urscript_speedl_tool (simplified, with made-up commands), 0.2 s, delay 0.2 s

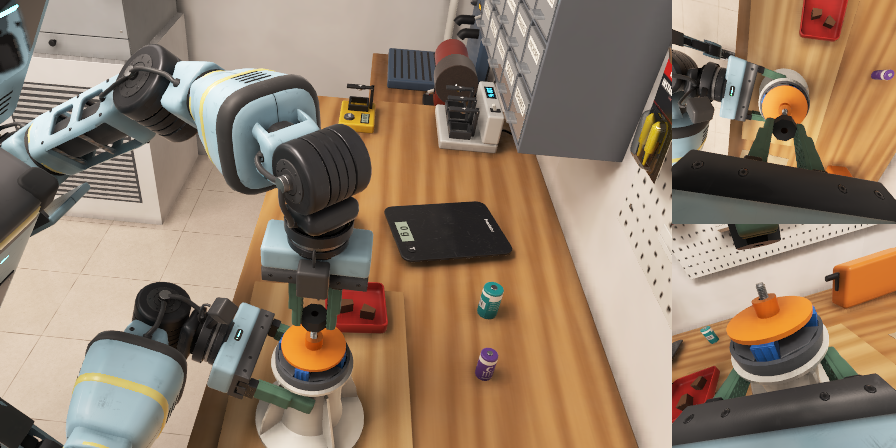R 3 628 490, 95 26 -19, -20 1 -98, 79. L 3 505 479, 0 100 6, 99 1 -10, 29. Base. Camera 729, 3 61 79, 100 -5 0

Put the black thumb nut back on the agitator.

right: speedl(in_tool([0.000, 0.000, 0.000, 0.00, 0.00, 0.00]), a=5)
right: rq_move(92)
left: speedl(in_tool([0.001, -0.005, 0.032, 0.03, 0.23, 0.00]), a=5)
left: rq_move(255)
set_base([0.000, 0.000, 0.00])
